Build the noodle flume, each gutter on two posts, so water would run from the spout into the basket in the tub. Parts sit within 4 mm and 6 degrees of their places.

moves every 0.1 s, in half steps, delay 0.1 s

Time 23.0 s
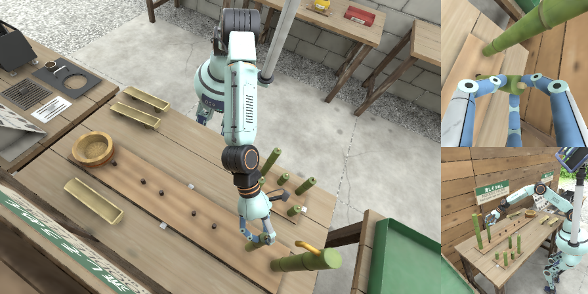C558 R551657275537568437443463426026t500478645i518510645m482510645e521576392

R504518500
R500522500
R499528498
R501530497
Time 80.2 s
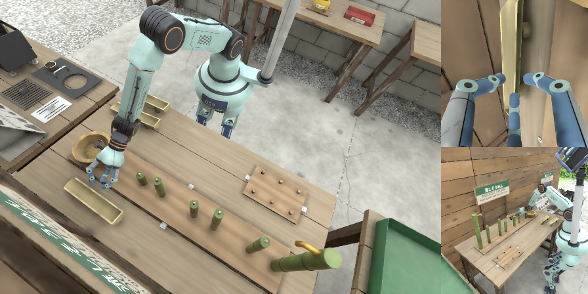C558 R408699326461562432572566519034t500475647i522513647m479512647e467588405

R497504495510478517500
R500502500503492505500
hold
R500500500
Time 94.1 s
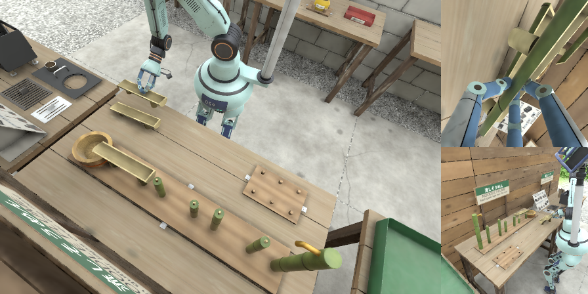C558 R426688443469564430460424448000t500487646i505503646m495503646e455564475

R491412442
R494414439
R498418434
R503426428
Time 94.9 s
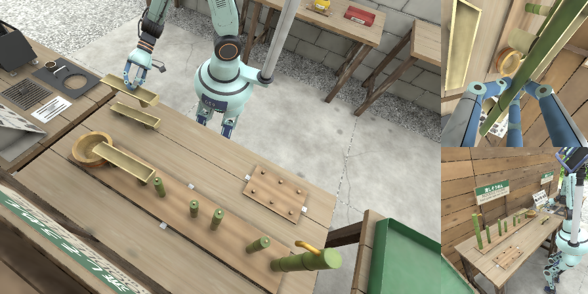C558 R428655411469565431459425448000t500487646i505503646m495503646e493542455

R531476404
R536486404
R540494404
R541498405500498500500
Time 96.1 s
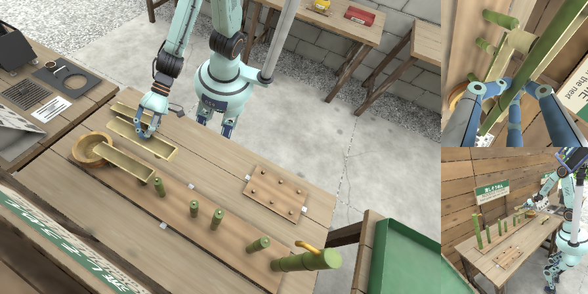C558 R454651351469565431460425447000t500487646i505503646m495503646e505543440

R538508442
R539508449500500500500
R539508453
R542510456
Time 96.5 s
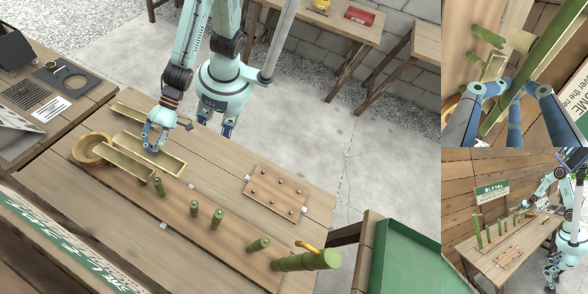C558 R462653339469566431460425447000t500487646i505503646m495503646e505545433

R543514458500498500500
R548514460
R553516459
R557520459499500498500
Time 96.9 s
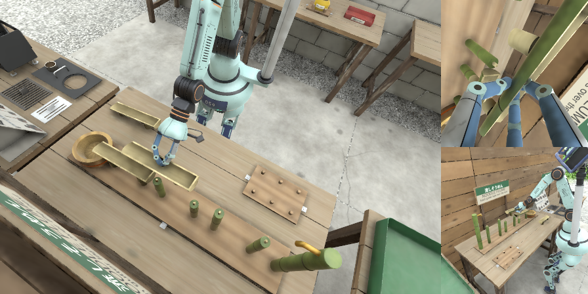C558 R472656330470566431460426446000t500487646i505503646m495503646e507548427

R559522458
R551518465
R538512475
R521506488
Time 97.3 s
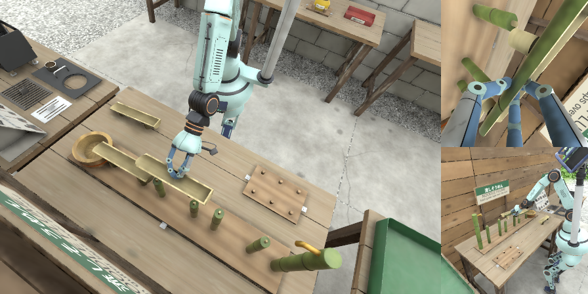C558 R483660322470566431460426447000t500487646i505503646m495503646e510551420

hold
hold
hold
R500498500
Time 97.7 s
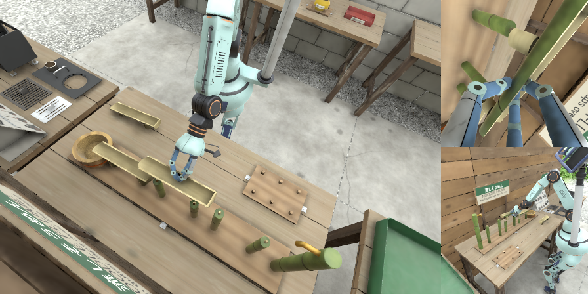C558 R485661321470566431460426447000t500487646i505503646m495503646e511552418

R501500497
R503504486497500502500
R506510478491502505500
R507518480
R503520486495500503500
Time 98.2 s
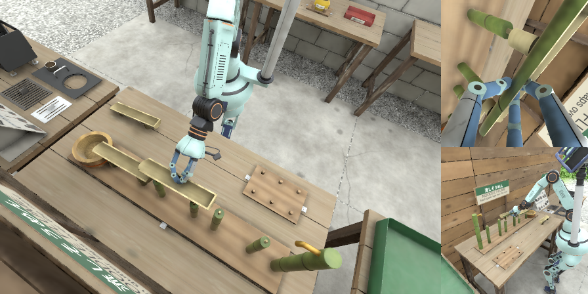C558 R486662318468563429461423449000t500487646i505503646m495503646e511554416

R500522496
R500522500
R500520500
R500518500
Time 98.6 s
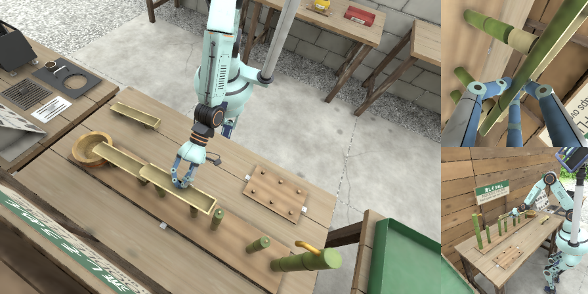C558 R486667316468561428461422451000t500487646i505503646m495503646e511557411

R500512500
hold
hold
hold
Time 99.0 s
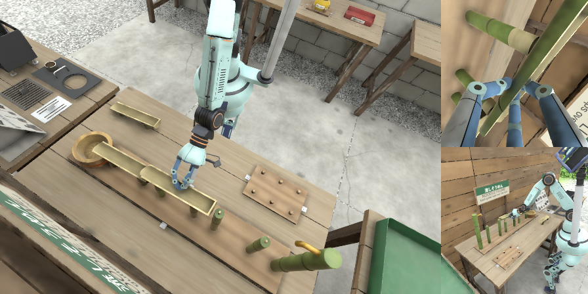C558 R486669316468561428462422451000t500487646i505503646m495503646e510558410

R500500500500500500500
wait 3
Rt500520488i476486479m524486479
Rt500510493i488492489m512493489
Rt500497499i506503498m494503498
Rt500490501i516508501m485508501
Rt500489502i517509502m483509502
Ri512506502m488506502
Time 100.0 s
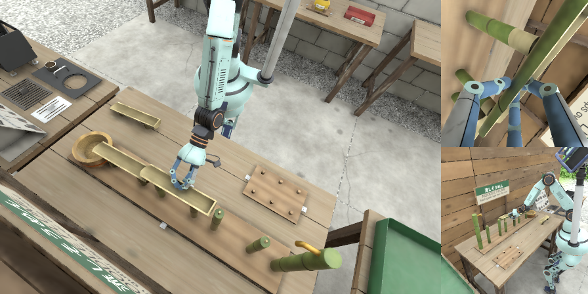C558 R486669316468561428462422451010t500483645i510506645m490506644e510558410

Rt500498500i504502500m496502500
hold
Rm501500500
Ri499500500
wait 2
R504480511
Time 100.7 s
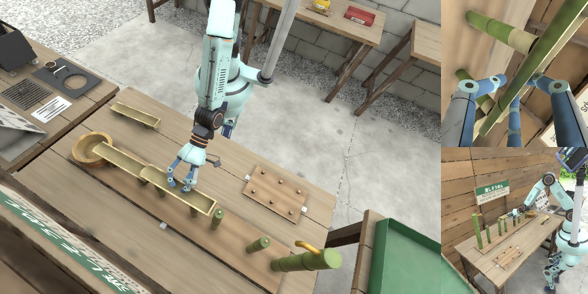C558 R486669316468561428462422451031t500477646i520511646m480511646e510558410

R504460526502500499500t500498500i502501500m499501500
R491458543
R471468552
R452482557
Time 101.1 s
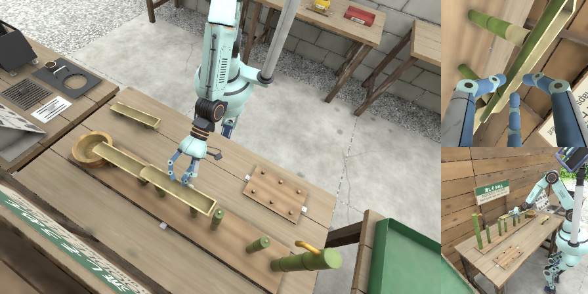C558 R486663320468561428461422451032t500476646i521512646m479512646e511553417

R439494558
R437500559
R439500558503498501500
R439500558
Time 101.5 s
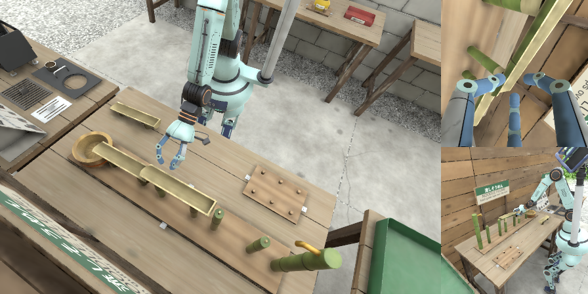C558 R474660334468562428461422451034t500475647i522512646m479512646e507549425

R439502558
R438500560
R438500560500500500500
R437506566
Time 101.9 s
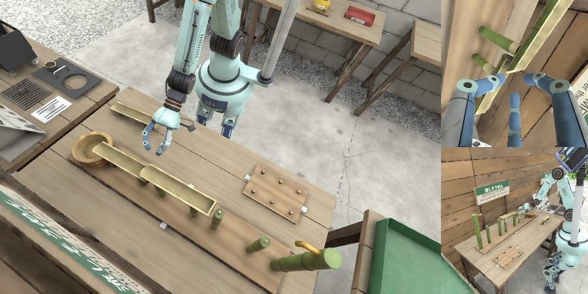C558 R461660347469562428462423449034t500475647i522512646m479512646e502547431

R436510573
R440516578502498499500
R440522583
R445530587
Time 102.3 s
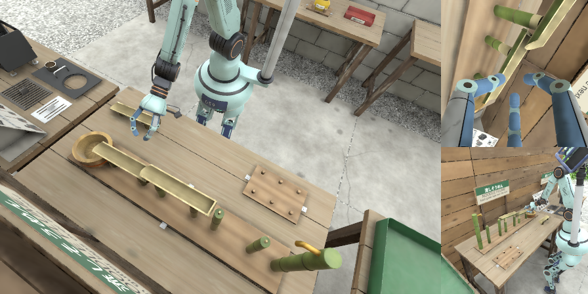C558 R447662362470562428462423449034t500475647i522512646m479512646e496546435

R449534586501500502500
R457538588
R464542587503498501500
R469548588
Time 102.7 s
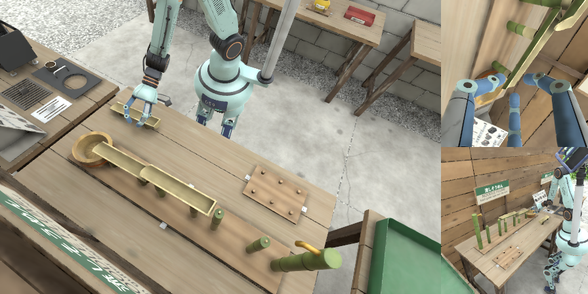C558 R436669381471563428462423449034t500475647i522512646m479512646e485550438

R474552588
R475552587
R474554588502500499500
R475554590502498499500
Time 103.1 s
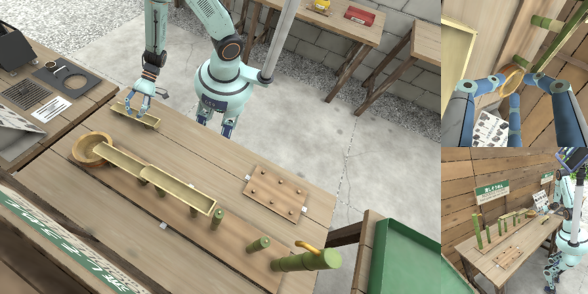C558 R430680401471563428463423448034t500475647i522512646m479512646e469557444

R475554590
R475552587
R478548581
R482538564502500499500
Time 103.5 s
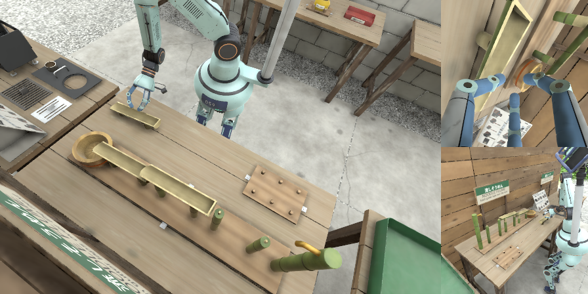C558 R424692420472563428463424447034t500475647i522512646m479512646e453567456

R487526545
R493514523
hold
R500500500
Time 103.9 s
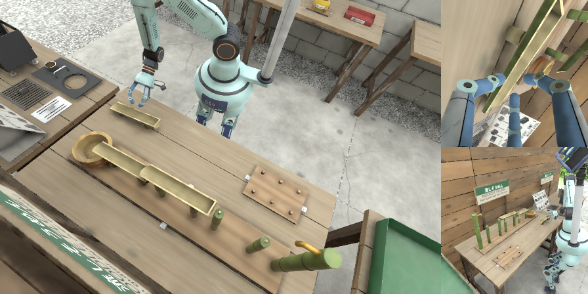C558 R421698430473564428463424447034t500475647i522512646m479512646e447573465

hold
R499502498
R497512488
R494524478
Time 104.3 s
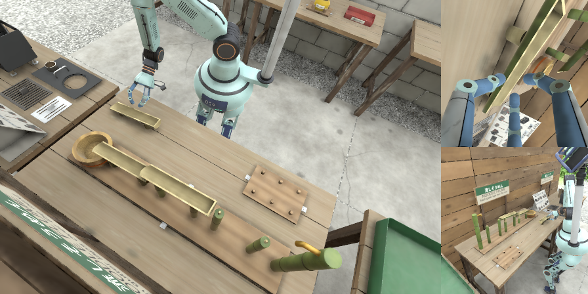C558 R421699430473564428463424447034t500475647i522512646m479512646e447573465

R493534474500498500500
R495536475t500505500i496498500m504498500
R495532480
R496524486t500505500m504498500
